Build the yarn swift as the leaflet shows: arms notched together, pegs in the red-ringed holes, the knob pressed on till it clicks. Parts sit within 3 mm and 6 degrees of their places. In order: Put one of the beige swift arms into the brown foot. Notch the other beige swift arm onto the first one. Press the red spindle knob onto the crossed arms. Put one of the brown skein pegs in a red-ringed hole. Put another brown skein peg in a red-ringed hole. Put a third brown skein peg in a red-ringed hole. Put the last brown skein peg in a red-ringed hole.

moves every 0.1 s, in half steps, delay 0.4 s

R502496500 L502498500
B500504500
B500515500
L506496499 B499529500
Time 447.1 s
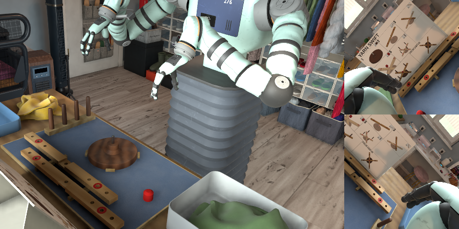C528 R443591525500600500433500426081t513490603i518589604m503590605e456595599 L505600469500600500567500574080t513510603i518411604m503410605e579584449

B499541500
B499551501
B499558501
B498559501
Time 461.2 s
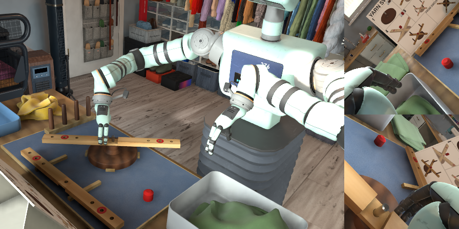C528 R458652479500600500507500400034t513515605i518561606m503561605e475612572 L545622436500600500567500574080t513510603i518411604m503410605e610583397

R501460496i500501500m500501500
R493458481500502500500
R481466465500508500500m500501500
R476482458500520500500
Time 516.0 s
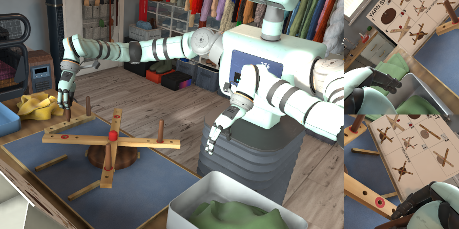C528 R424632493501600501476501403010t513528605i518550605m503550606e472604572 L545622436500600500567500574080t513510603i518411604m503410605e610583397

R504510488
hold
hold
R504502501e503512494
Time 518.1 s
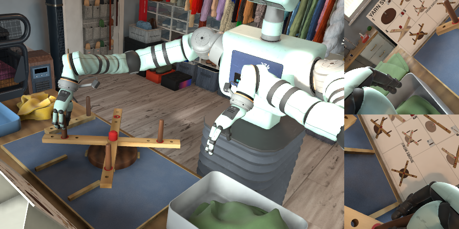C528 R425642477499600504470504405009t513528605i518550605m503550606e471610557 L545622436500600500567500574080t513510603i518411604m503410605e609583397

hold
Rt500498500i500502500m499501500
Rt500498500i500503500m500502500
Rt500494499i500506500m500507499
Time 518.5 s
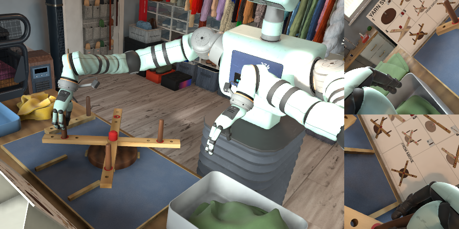C528 R425641477499600504470504405011t513527605i518551606m503551606e471610557 L545622436500600500567500574080t513510603i518411604m503410605e609583397

Rt500490499i500511500m500512499
R504494501t500490499m500511499
R504480501t500493500
R504460501
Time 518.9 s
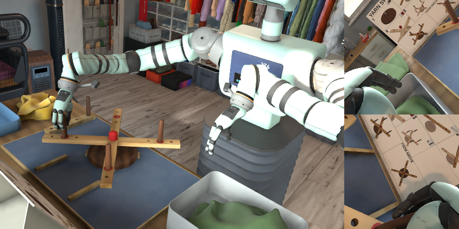C528 R425641477499600504470504405014t513525605i518553605m503552606e471610557 L545622436500600500567500574080t513510603i518411604m503410605e609583397

R503434507m501501500
R504414515
R508422544500506500500
R511450580498512500500
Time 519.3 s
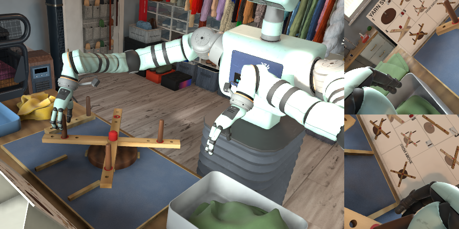C528 R425639477499600504470504405036t513515604i518563605m503564605e471610558 L545622436500600500567500574080t513510603i518411604m503410605e609583397

R514484603498516500500
R515508609498518498500e534492600
R513520609498518498500e543496597
R513526609498518500500e550498592
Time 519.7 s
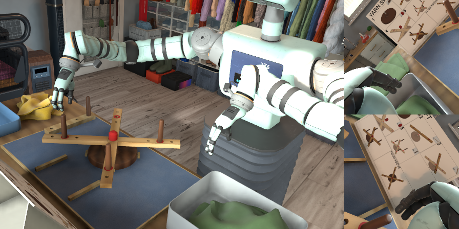C528 R426624484498600504467503406037t513514604i518564605m504564605e469601562 L545622436500600501567500574080t513510603i518411604m503410605e609583397

R515530607498518500500e555504585
R515532607498520498500e560512577
R513534605500520498500e561524565
R512534601500518500500
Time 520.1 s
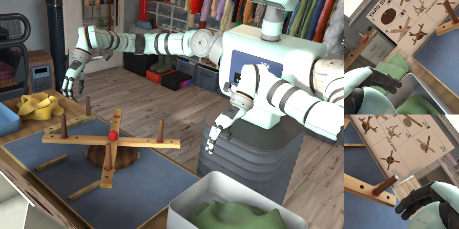C528 R428626508499600502455501411037t513514604i518564605m504564605e476598585 L545622436500600500567500574080t513510603i518411604m503410605e610583397

R511534578500512500500
R509532552
R506522529502502498500
hold
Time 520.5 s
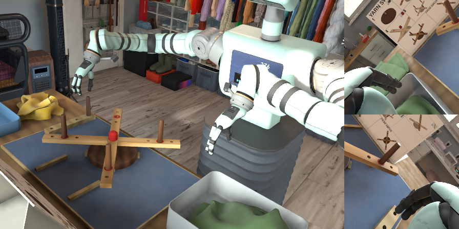C528 R430633530499600500443499418037t513514604i518564605m504564605e489601602 L545622436500600500567500574080t513510603i518411604m503410605e610583396

hold
hold
R502522500t500501500i500499500m500499500
R500546500t500505500i500495500m500495500
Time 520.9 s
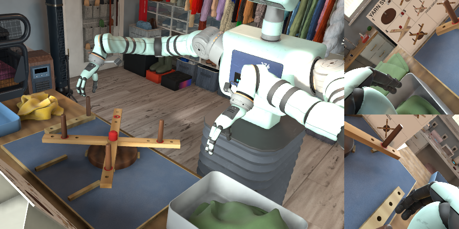C528 R431639540500600500440500420037t513514604i518564605m504564605e497606608 L545622436500600500567500574080t513510603i518411604m503410605e610583397

R500552500
R502548500t500505500i500496500m500495500
R504534501t500504500i500498500m500499500
R504518501t501515497i499491498m500496499
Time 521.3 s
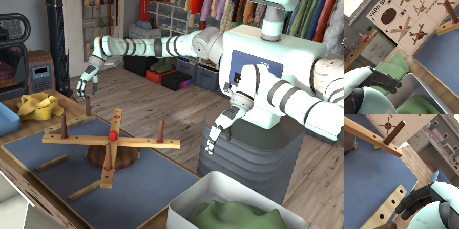C528 R431643540500600500440500420036t513515604i518563605m504564605e497608608 L545622436500600500567500574080t513510603i518411604m503410605e610583397

Rt500502500i500498500m500499500
Rt500510497i500493498m500495499
R502496500t499493501i500504501m500501501
Ri500504501
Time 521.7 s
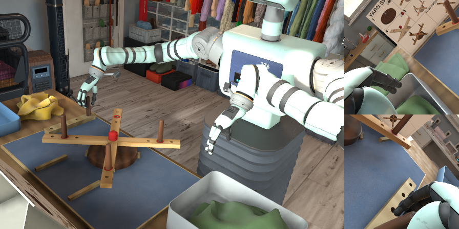C528 R431653540500600500440500420026t513520604i518558605m504559605e499613606 L545622436500600500567500574080t513510603i518411604m503410605e610583397

Rt500501502i500497502m500494501
Ri500495501
Ri500494500
hold
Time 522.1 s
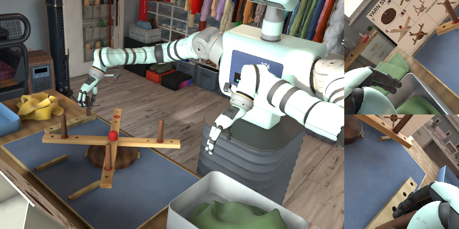C528 R431653540500600500439500420017t513526603i518555604m504556605e499614606 L545622436500600500567500574080t513510603i518411604m503410605e610583397

Rt500504499i500499499
Rt500505498i500498498m499497498
Rt500507498
Rt500508497i500497498m499496497
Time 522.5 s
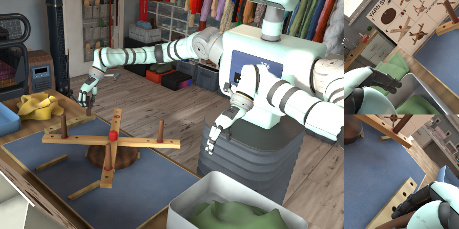C528 R431653540500600500439500420012t513526605i518552606m504551606e499614606 L545622436500600500567500574080t513510603i518411604m503410605e610583397

hold
Rt500508498i500496500
hold
hold
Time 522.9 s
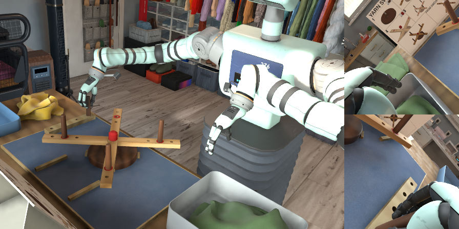C528 R430653540500600500439500420011t513528604i518552605m503550605e499614606 L545622436500600500567500574080t513510603i518411604m503410605e610583397

hold
R502476500
R504452501
R508428497e489464508
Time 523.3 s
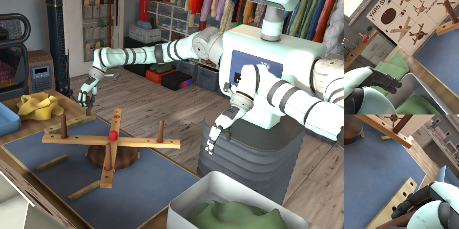C528 R431653540500600500439500420009t514529604i518551605m502550604e499614606 L545622436500600500567500574080t513510603i518411604m503410605e610583397

R520414489e488456510
R547426470e494458513
R573450454e500470512
R589470446e503482508
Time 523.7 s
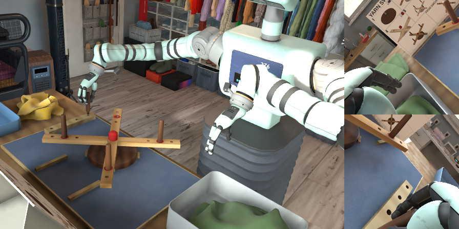C528 R431647540500600500439500420009t514529604i518551605m502550604e498611607 L545622436500600500567500574080t513510603i518411604m503410605e610583397

R593484443
R590494446
R580500451
R557510466
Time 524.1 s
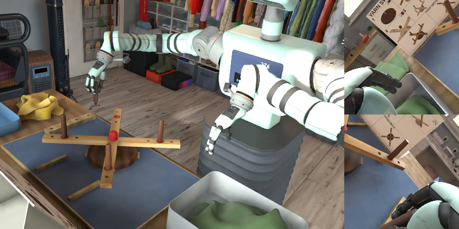C528 R442634533499600500439500420009t514529604i518551605m502550604e498603610 L545622436500600500567500574080t513510603i518411604m503410605e610583397

R533516480
R515512492
R507502497498498500500
hold
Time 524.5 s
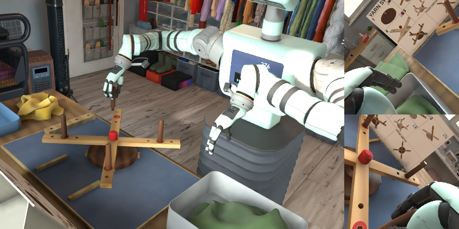C528 R460633522499600501439500420009t514529604i518551605m502550604e497600610 L545622436500600500567500574080t513510603i518411604m503410605e610583397

hold
R504500499
R507502495
R505504495
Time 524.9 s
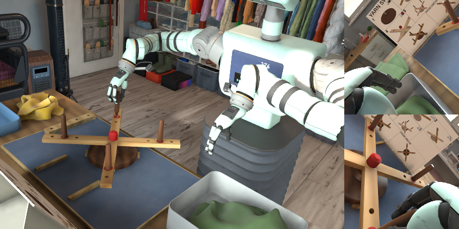C528 R463636520500600500440500420009t514529604i518551605m502550604e496601610 L545622436500600500567500574080t513510603i518411604m503410605e610583397

R502504498
R502506500
R504508501
hold
